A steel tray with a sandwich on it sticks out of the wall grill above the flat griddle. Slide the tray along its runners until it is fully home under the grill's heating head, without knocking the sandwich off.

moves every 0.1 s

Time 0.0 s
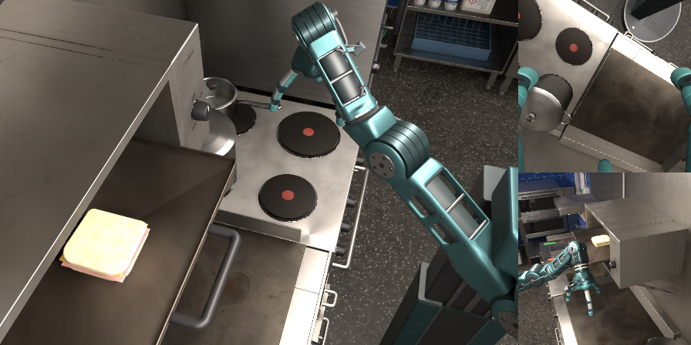C551 R529685448500600500471500404148t500416653i573542653m427542653e561666393

hold
R497497498502500500500t500506500i495497500m505497500
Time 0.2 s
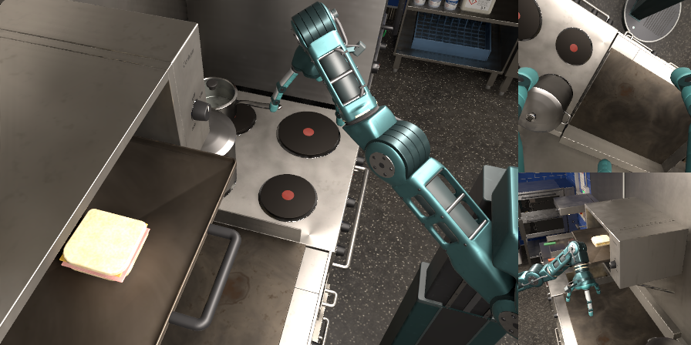C551 R529685448500600500471500404148t500416653i572542653m428542653e561666393

R492493495506501501500t500512500i490494500m510494500
R487487490511502502500t500511500i490494500m510494500
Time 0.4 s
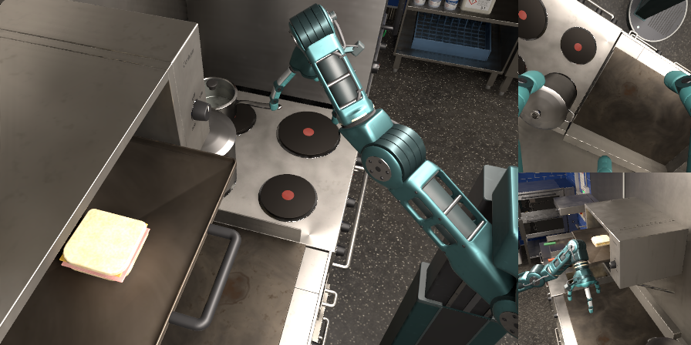C551 R527683447499600506470505405133t500425653i565537653m435537653e559668392

R483483484515503503500t500508500i491495500m509495500
R481481476517504506500t500506500i491495500m509495500
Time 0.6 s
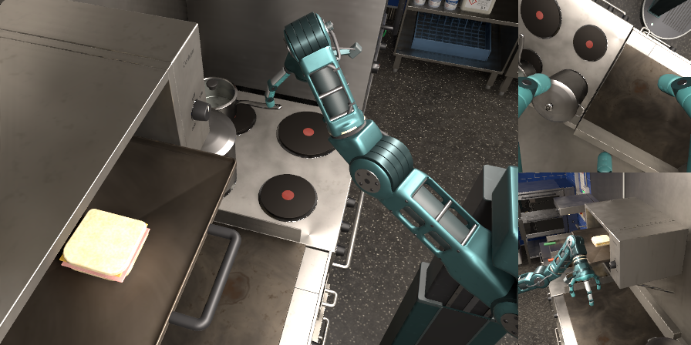C551 R523679444497598518468515407122t500430653i560535653m440535653e555673390

R483481470517505509500t500505500i491495500m509495500
R488481467516505512500t500506500i491495500m509495500
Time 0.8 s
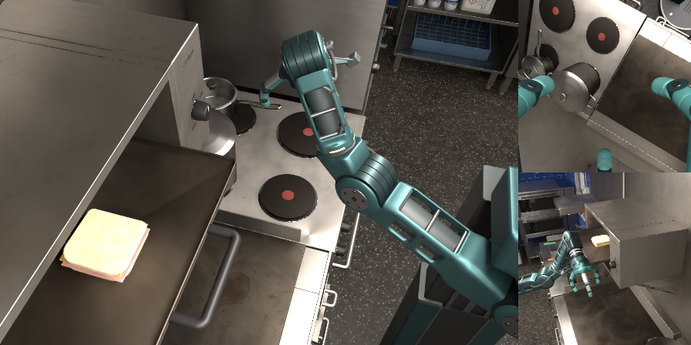C551 R520676440492596527464522409113t500433653i555532653m445532653e549679386

R493481467515505514500t500507500i491495500m509495500
R496484467513505516500t500508500i490494500m510494500
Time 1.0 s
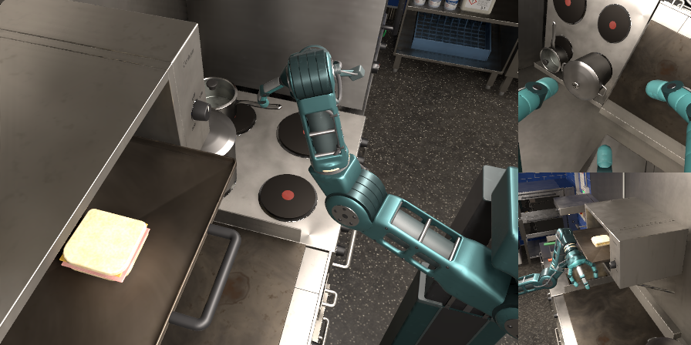C551 R517671431481589541457530415099t500438653i549528653m451528653e544684381

R498486467512505517500t500508500i490494500m510494500
R499488468510504518500t500508500i490494500m510494500
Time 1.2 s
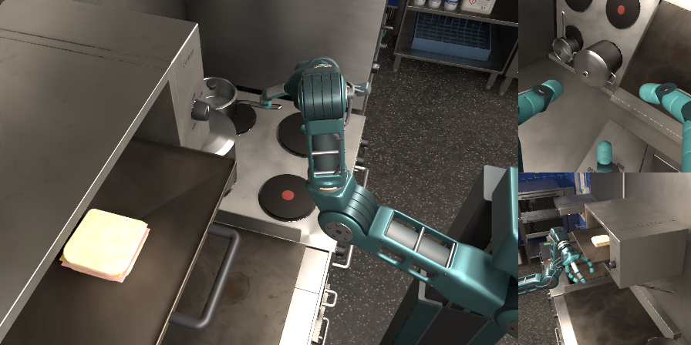C551 R517669425472583549450531419086t500443653i542524653m458524653e540689376

R500489468509503519500t500508500i490494500m510494500
R501491469507503520500t500508500i489494500m511494500
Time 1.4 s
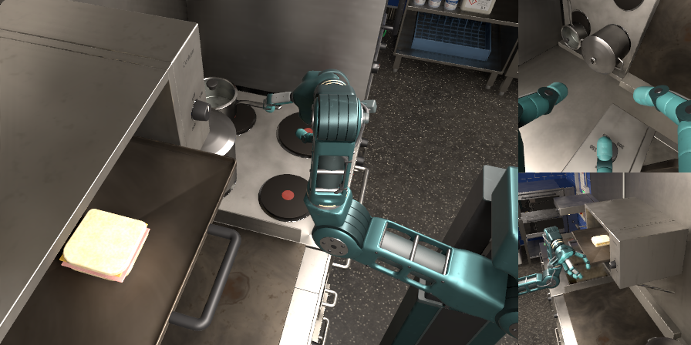C551 R516666418461574554445528422074t500448653i536521653m464521653e538693371

R502493470506502520500t500510500i489494500m511494500
R502494472505502520500t500512500i489493500m511493500
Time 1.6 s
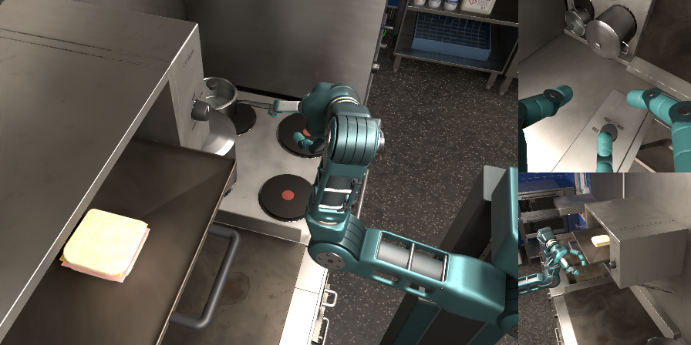C551 R516665412451565558440523424059t500455653i530517653m470517653e535696366

R501495472504501520500t500512500i489493500m511493500
R500496472502500521500t500513499i488493499m512493499
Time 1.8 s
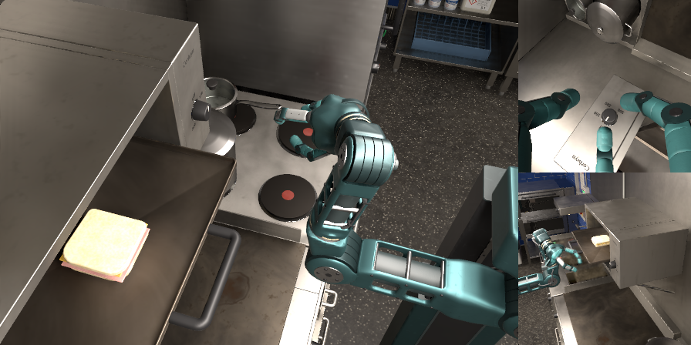C551 R516664408445558560437518425047t500461653i525514653m475514653e534699361

R500497473501500521500t500513499i488493499m512493499
R500499473500499521500t500513500i490494500m510494500
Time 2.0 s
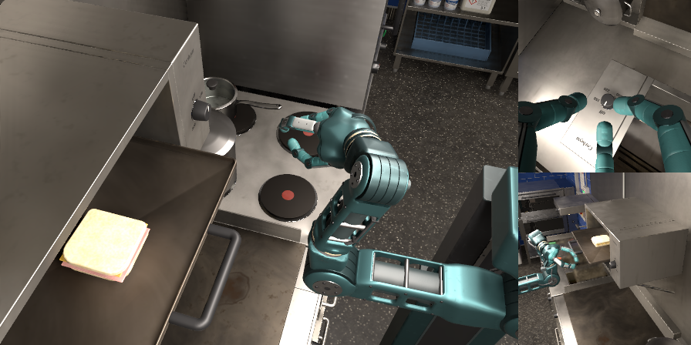C551 R516663401435546560435506425026t500472652i516509653m484509653e532702356

R499499473500499521500t500512500i495497500m505497500
R498500474499498521500t500512500i496498500m504498500
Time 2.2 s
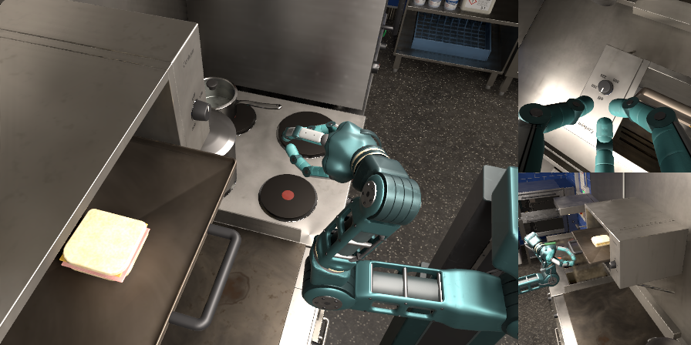C551 R515662395428535560435496424016t500479653i512507653m488507653e531705350

R498500474498497521500t500502500i497498499m503498499
R498501474497497521500t500507497i488493494m512493494
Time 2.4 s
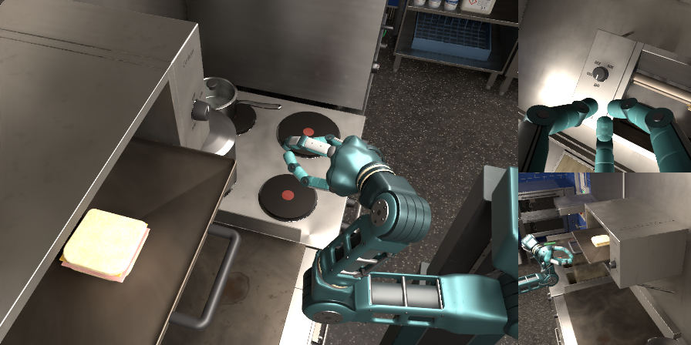C551 R515662391423527558438488423012t500483653i511506653m489506653e531708345

R498501475497497521500t500503500i499500500m501500500
R498501475496496521500t500504500
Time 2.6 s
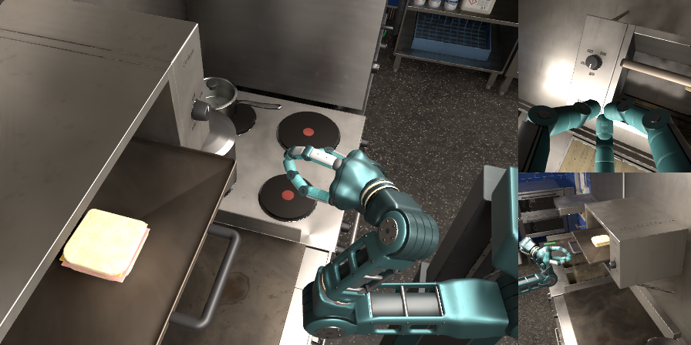C551 R514662384418513555444474422005t500486652i508505651m492505651e531712340

R497501474495495520500t500502502
R497501474495495520500t500505498i493496496m507496496
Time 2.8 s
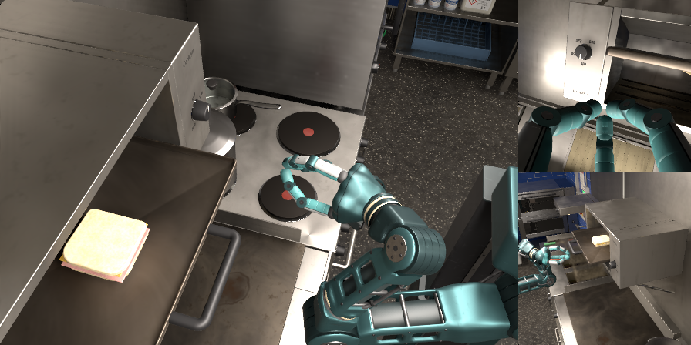C551 R513662378414502552451463421006t500487652i509505652m491505652e531715335

R497501475494495520500t500501500i501501500m499501500
R497502476494494520500
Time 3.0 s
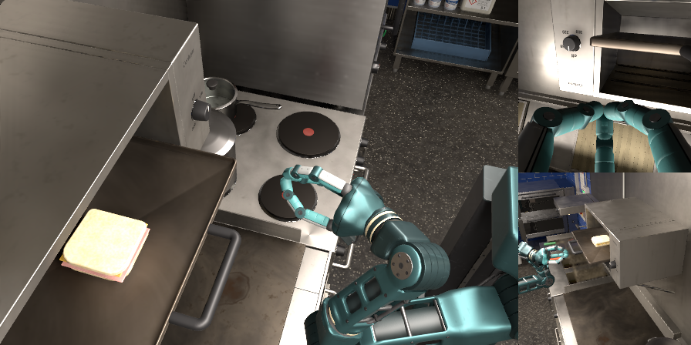C551 R513662373413491549460453421003t500489652i508505651m492505651e532719330

R497502476494493519500
R497501475494493519500
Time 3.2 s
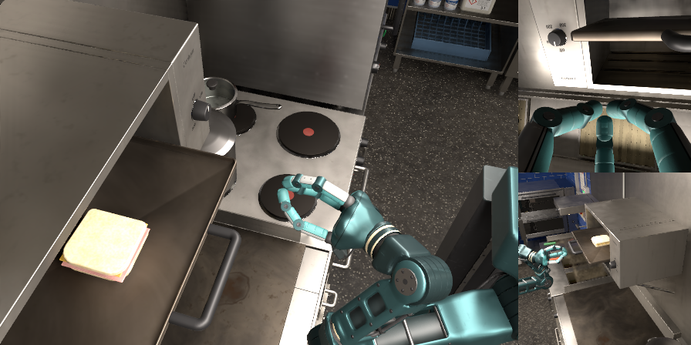C551 R512662368413481545471445421007t500488652i510506652m490506652e534724326

R496501475493493519500
R496501476493493519500
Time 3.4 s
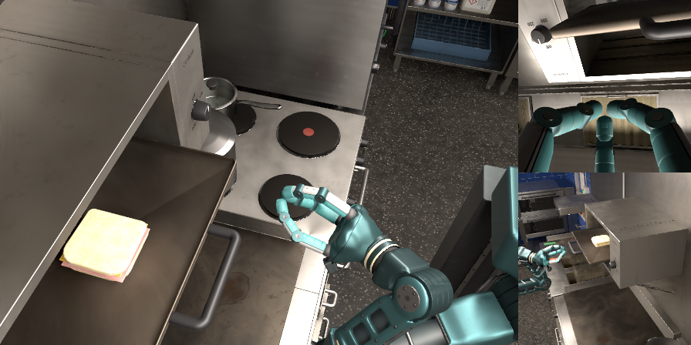C551 R511662363414471542483438423007t500488652i510506652m490506652e536728321

R496501476493492519500
R496500476493491519500
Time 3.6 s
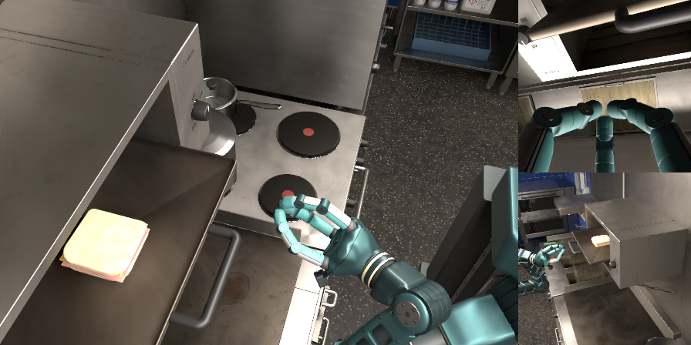C551 R510662357416461539497433426007t500488652i510506652m490506652e539734318

R495500476493490518500
R494500477494489518500
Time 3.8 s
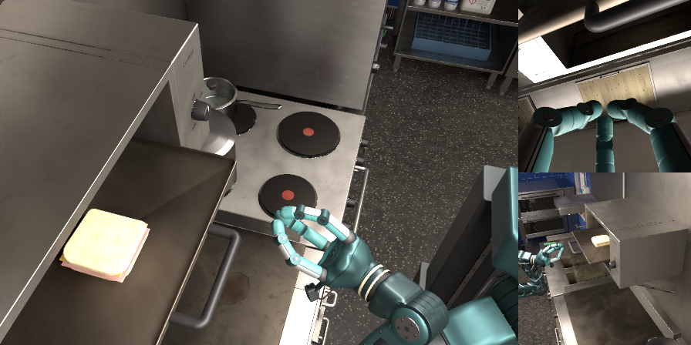C551 R509661354418455536507430429007t500488652i510506652m490506652e542739316

R494501477494489517500
R494502478493488517500
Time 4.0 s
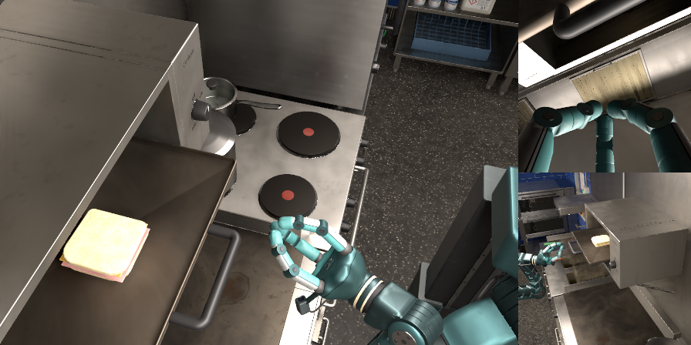C551 R508661349422446532522429433007t500488652i510506652m490506652e546745315

R493503478493487516500
R493504479493486515500
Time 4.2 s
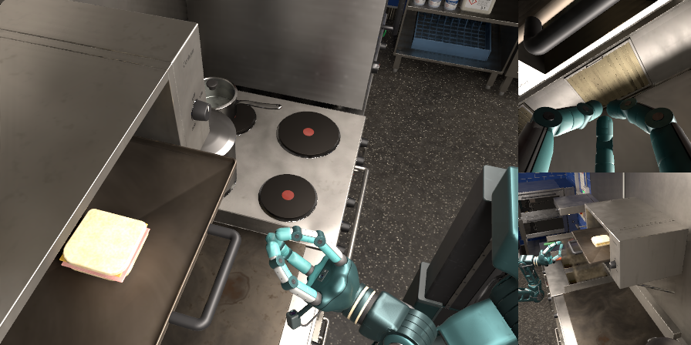C551 R507662344426438528536429439007t500488652i510506652m490506652e549750315

R493505480492485514500
R494507481491485513500
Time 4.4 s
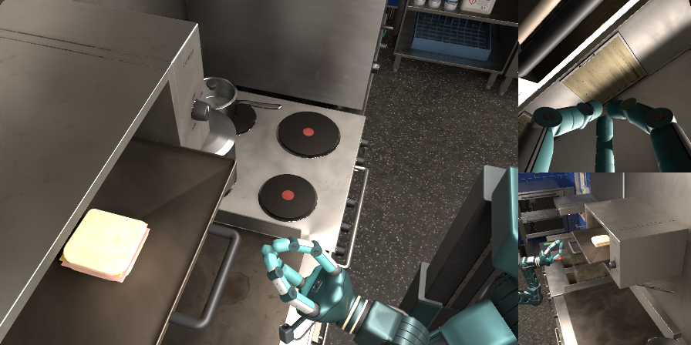C551 R505663338431431523552431450007t500488652i510506652m490506652e553755316

R494508482491485513500
R495509484491485511500
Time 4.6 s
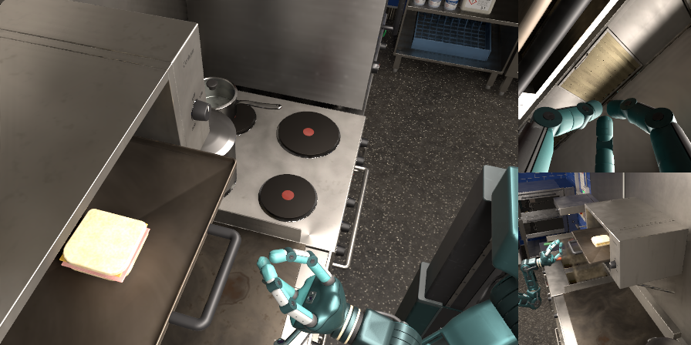C551 R504664335435427521563433461007t500488652i510506652m490506652e557760317

R496510488492487508500
R497508492493490505500
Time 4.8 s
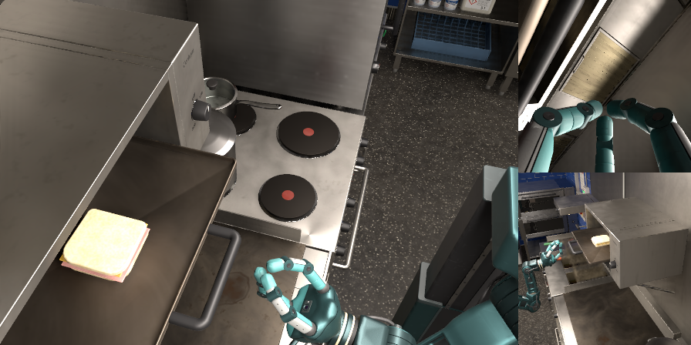C551 R503666332437425519570435471007t500488652i510506652m490506652e560763318

R497506494495492504500
R498504496497495503500
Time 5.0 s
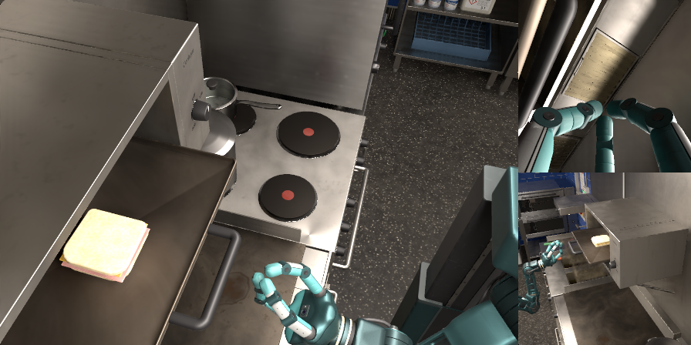C551 R503667331438423519573436477007t500488652i510506652m490506652e562765319

hold
hold
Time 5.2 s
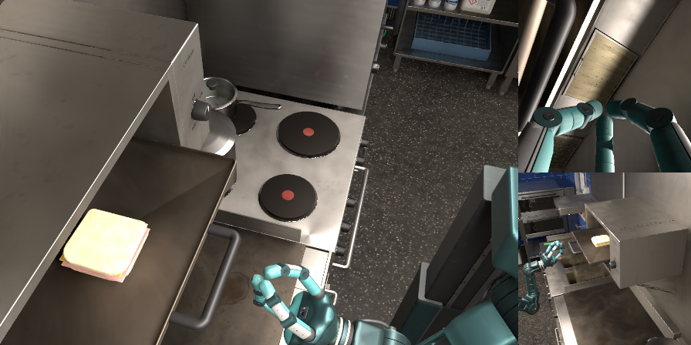C551 R503668331439423519573436478007t500488652i510506652m490506652e563766320

hold
R497499501
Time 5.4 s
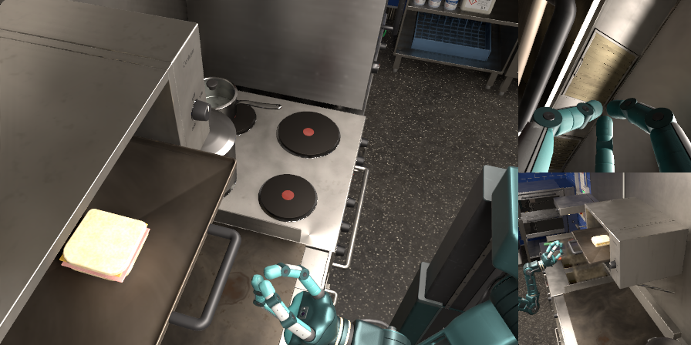C551 R503668331439423519573436477007t500488652i510506652m490506652e562766320

R493499503
R487500504
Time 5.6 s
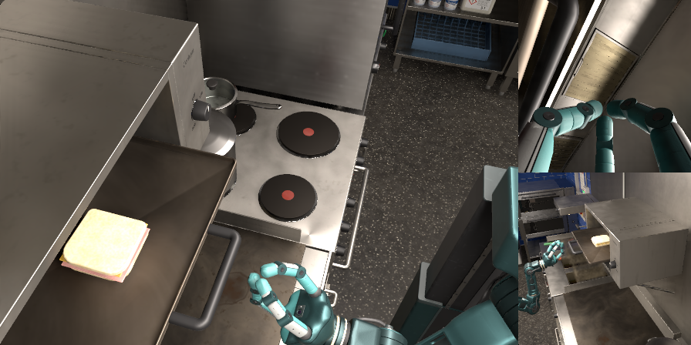C551 R501667332439423519573436477007t500488652i510506652m490506652e562765320

R484500505
R482500505
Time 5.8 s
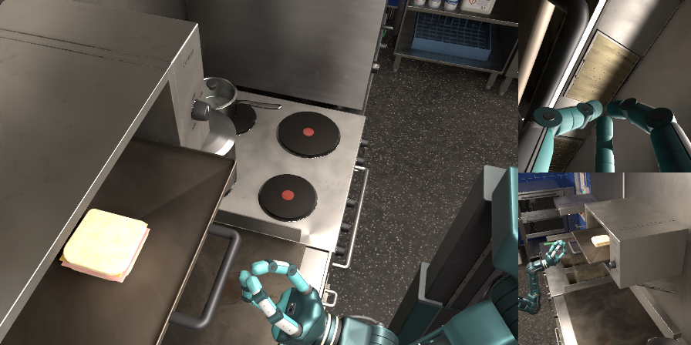C551 R497667333439423519573436477007t500488652i510506652m490506652e561765322

R481500506
R481500506
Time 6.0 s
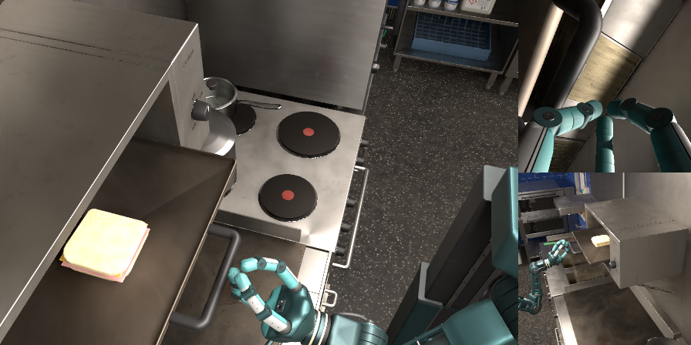C551 R493667334439423519573436477007t500488652i510506652m490506652e560764323

R481500506
R479500506
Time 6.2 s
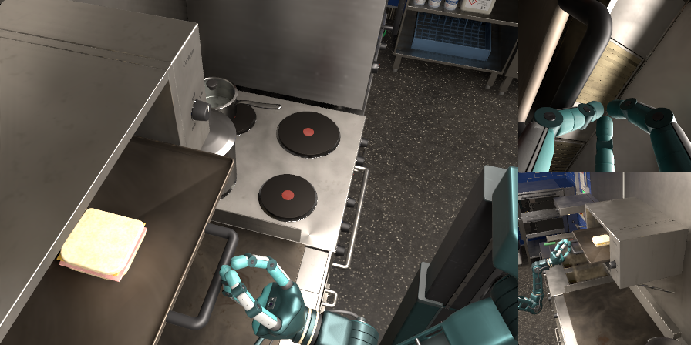C551 R490667335439423519573436477006t500489652i510506652m490506652e559763324

R475500507t500498501
R472501508
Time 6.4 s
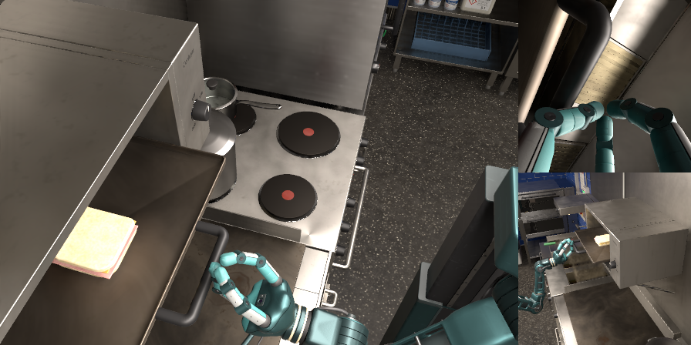C551 R485667336439423519573436477006t500490651i510506652m490506652e557762326

R471501509
R471501509t500496502
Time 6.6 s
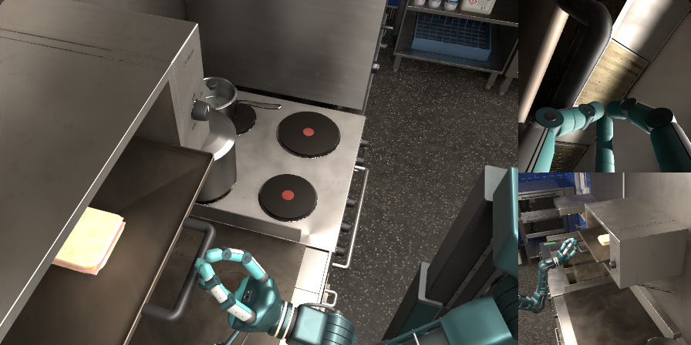C551 R479667338439423519573436477006t500490651i510506652m490506652e555761327

R472501509
R473501509
